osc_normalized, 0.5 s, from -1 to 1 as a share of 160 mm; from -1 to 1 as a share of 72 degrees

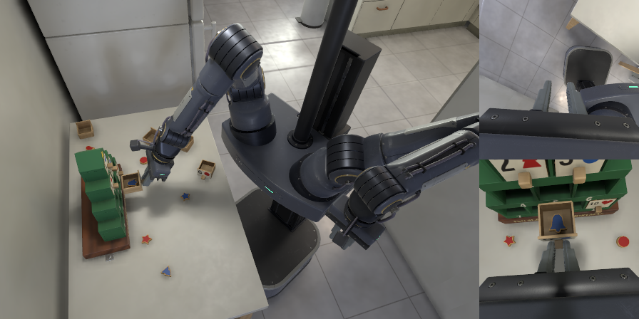R 450 -221 128, 44 -23 -87, -44 -90 1, 13. L 236 324 295, 0 0 -100, 0 -100 0, 25. Base. Camera 661 361 1012, -45 -41 -80, -73 67 7

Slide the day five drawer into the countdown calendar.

[0.036, -0.017, -0.008, 0.005, -0.003, 0.005, 0.87, 0.000, 0.000, 0.000, 0.000, 0.000, 0.000, 0.55, 0.000, 0.000, 0.000]
